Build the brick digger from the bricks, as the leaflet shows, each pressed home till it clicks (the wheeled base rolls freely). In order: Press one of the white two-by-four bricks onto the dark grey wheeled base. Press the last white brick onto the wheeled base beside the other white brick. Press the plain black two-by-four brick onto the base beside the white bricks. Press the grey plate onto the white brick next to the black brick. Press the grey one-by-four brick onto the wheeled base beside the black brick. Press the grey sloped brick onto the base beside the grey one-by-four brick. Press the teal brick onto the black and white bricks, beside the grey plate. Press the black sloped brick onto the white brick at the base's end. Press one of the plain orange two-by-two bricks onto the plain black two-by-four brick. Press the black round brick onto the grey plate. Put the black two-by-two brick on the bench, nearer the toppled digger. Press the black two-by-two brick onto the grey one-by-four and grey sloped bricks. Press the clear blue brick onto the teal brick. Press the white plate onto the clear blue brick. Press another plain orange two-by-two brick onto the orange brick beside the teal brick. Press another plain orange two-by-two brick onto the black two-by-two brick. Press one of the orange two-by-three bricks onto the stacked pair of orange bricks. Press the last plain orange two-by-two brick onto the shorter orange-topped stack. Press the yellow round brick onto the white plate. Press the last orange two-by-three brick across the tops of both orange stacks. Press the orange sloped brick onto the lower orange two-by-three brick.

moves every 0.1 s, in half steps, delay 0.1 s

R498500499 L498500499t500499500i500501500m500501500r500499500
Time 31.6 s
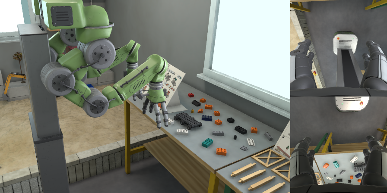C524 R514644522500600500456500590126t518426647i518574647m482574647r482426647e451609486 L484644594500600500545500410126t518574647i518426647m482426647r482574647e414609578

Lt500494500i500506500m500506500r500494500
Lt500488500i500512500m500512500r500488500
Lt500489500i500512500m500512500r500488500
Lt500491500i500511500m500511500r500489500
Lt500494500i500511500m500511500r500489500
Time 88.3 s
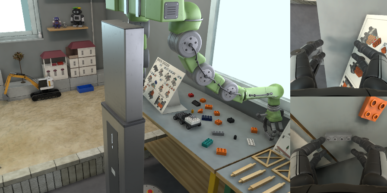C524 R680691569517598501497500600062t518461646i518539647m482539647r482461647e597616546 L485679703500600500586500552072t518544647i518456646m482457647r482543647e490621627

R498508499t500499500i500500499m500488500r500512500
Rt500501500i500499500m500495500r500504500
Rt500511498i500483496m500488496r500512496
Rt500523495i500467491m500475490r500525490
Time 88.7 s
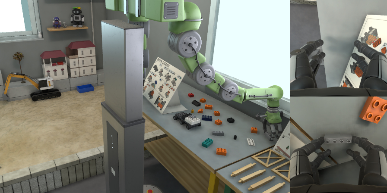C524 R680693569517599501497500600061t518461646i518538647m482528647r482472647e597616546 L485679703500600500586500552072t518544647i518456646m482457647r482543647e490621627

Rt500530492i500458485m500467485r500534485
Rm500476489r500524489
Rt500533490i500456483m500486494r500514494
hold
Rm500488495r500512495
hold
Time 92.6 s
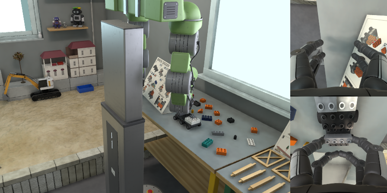C524 R560683621492599515413500450056t518463646i518536646m482506639r482495639e544632538 L485679704500600500586500552072t518544647i518456646m482457647r482543647e490621627

R499504497
R499506497
R499510497
R497516496
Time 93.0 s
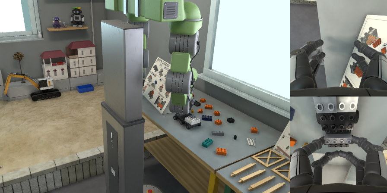C524 R560684621492598515413500450056t518463646i518536646m482506639r482495639e544633538 L485679703500600500586500552072t518544647i518456646m482457647r482543647e490621627

R497520496
R497522494
hold
hold
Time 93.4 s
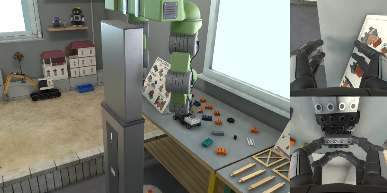C524 R560685621492598516413501450056t518463646i518536646m482506639r482495639e544633538 L484679703500600500586500552072t518544647i518456646m482457647r482543647e490621627

hold
hold
R498508495t500517497i500476495m500494497r500506497
R499500497t500499500i500499500m500499500r500501500
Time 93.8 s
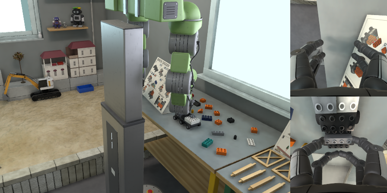C524 R560685621492599515413501450056t518463646i518536646m482506639r482495639e544633538 L484679703500600500586500552072t518544647i518456646m482457647r482543647e490621627

Ri500501500m500501500r500499500
R501500498500500500500t500499500i500501500m500501500r500499500
Rt500499500i500501500m500502500r500498500
R499494497t500498500i500502500m500502500r500498500
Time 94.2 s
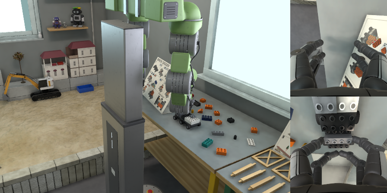C524 R560685621492599514413500450062t518461646i518538646m482508640r482493640e544633538 L485679704500600500586500552072t518544647i518456646m482457647r482543647e490621627

R502478496500502500500t500492500i500508500m500517504r500483504
R513462493498506499500t500487500i500514500m500531506r500469506
R544456485496516498500t500485501i500516501m500537506r500463506
R575462474495522497500t500491500i500509500m500528503r500471503
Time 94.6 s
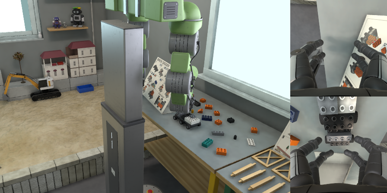C524 R562680620493599514412500453081t518450646i518548646m482528645r482473645e544632538 L485679703500600500586500552072t518544647i518456646m482457647r482543647e490621627

R599476467495524497500t500498500i500502500m500516501
R611490462492522498500t500502500i500498500m500507500
R616498462492522498500t500504500i500497500r500497500
R616502460493520496500i500498500m500502500r500498500
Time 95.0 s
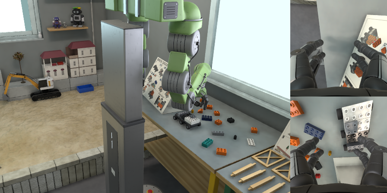C524 R583676614496599511405500468091t518446647i518553646m482549647r482451647e548630540 L485679703500600500586500552072t518544647i518456646m482457647r482543647e490621627

R616506460495518497500
R616510460495518497500
R616512462495520497500
R616512460495520497500
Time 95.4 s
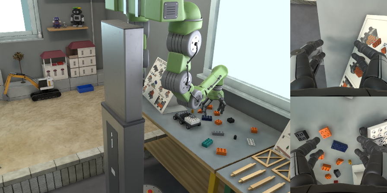C524 R607677606498600508402499481087t518448646i518551646m482551647r482449647e556628545 L485679704500600500586500552072t518544647i518456646m482457647r482543647e490621627

R614514461495520497500
R614516461493520496500
R607518464493520496500
R597518468495520497500
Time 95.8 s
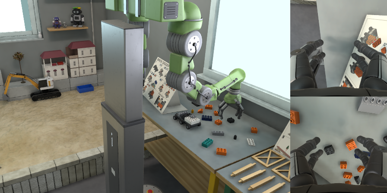C524 R631681598499600503400499496087t518448646i518551646m482551647r482449647e568625549 L485679703500600500586500552072t518544647i518456646m482457647r482543647e490621627

R570520476495518497500
R544518485496514498500
R520512492
hold
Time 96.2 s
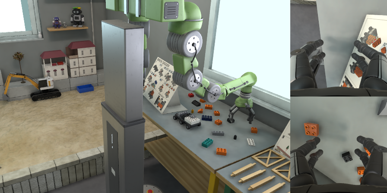C524 R644685594499600500400499507087t518448646i518551646m482551647r482449647e578622552 L485679703500600500586500552072t518544647i518456646m482457647r482543647e490621627

hold
hold
hold
B499500500
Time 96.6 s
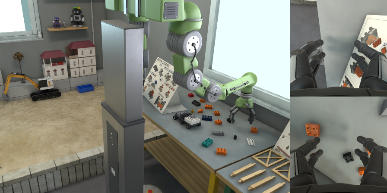C524 R644685594500600500400500507087t518448646i518551646m482551647r482449647e579622552 L485679703500600500586500552072t518544647i518456646m482457647r482543647e490621627

B491502500
B478505499
B463508499
R488490493 B451510498
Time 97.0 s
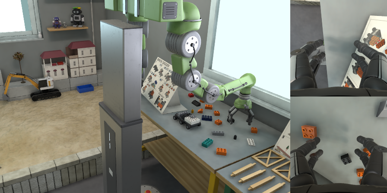C524 R640686592499600500400499507087t518448646i518551646m482551647r482449647e575622551 L481679702499600500586501551072t518544647i518456646m482457647r482543647e487621625

B444511498
B442512498
B446511499
B455509499
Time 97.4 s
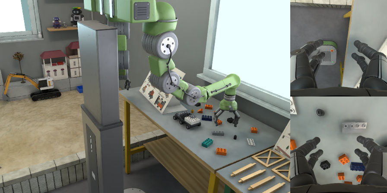C524 R615684583501600501400501508087t518448646i518551646m482551647r482449647e553622543 L457678694501600500586499551072t518544647i518456646m482457647r482543647e466621618

B469506499
B484504499
hold
hold
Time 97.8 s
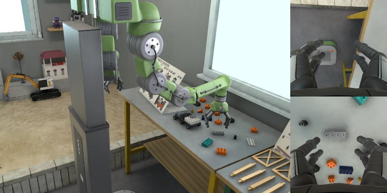C524 R605684579501600501400501508087t518448646i518551646m482551647r482449647e540622539 L446679690501600500586499551072t518544647i518456646m482457647r482543647e452621614

hold
hold
hold
R494506495
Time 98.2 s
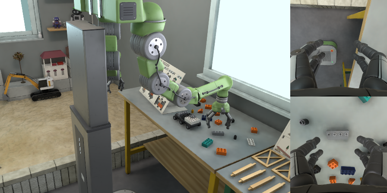C524 R606685580500600500400500508087t518448646i518551646m482551647r482449647e540622539 L448679691500600500586500551072t518544647i518456646m482457647r482543647e453621614

R497518496
R501516498500502500500
hold
hold
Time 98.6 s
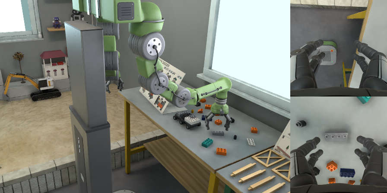C524 R606688579500600500400500509087t518448646i518551646m482551647r482449647e540623539 L447679691500600500586500551072t518544647i518456646m482457647r482543647e452621614

hold
hold
hold
hold
